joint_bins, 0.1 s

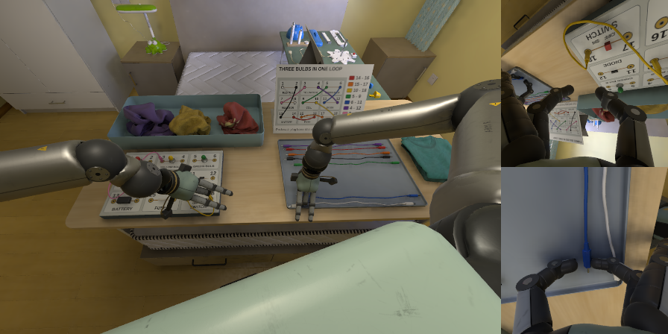R joints 87 61 -120 114 -61 -12 -18, 397 -322 7, -3 2 -100, -92 38 4, 18, tips 0 -19 129, 23 103 129, 0 17 130, -23 102 129. L joints 91 39 -105 126 -49 -24 30, 468 24 148, 31 -41 -86, 76 65 -4, 33, tips 0 26 145, 23 -102 129, 0 -24 147, -23 -101 130. Torso joints 768. Base. Head -19 54. Camera 124 -24 685, 55 -19 -81, -32 -95 0

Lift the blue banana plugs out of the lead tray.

128 128 128 128 128 128 128 36 128 128 128 128 128 128 128 128 128 128 128 128 128 128 128 128 128 128 128 65 128 128 128 128 128 128 128 128 128 128 128 128 128 128 128 128 128 128
